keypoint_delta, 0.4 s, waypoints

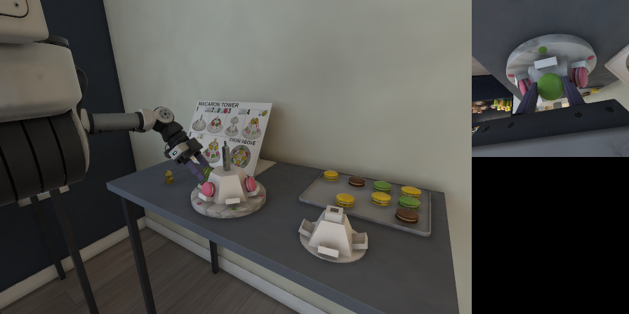R -113 297 715, 59 77 -22, 34 0 94, 47. Base. Camera 1225, -2 32 95, 100 5 0

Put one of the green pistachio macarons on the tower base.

R499519501503501504499501496 B500500500
